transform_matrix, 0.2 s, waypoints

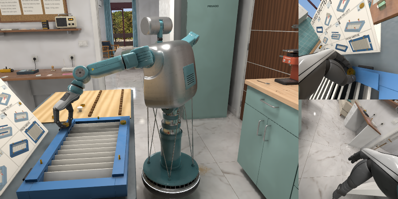R 261 -395 795, -8 0 -100, 100 0 -8, 96, tips 15 -12 123, 21 106 124, 4 106 125. L 106 801 949, -1 0 -100, -8 -100 0, 19, tips 15 -30 125, 21 -65 126, 4 -62 125. Base. Camera -653 1304 1340, 51 -79 -33, -84 -54 -2
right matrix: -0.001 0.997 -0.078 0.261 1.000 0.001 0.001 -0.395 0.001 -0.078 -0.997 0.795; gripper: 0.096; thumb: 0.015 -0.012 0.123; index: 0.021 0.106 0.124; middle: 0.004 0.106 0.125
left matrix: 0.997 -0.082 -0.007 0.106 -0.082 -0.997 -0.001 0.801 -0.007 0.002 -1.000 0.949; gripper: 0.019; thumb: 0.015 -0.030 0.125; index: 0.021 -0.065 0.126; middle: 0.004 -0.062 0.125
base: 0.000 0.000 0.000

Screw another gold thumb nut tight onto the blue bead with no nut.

left matrix: 0.902 -0.433 -0.002 0.107 -0.433 -0.902 -0.006 0.801 0.000 0.006 -1.000 0.949; gripper: 0.004; thumb: 0.016 -0.047 0.119; index: 0.020 -0.051 0.121; middle: 0.004 -0.056 0.123
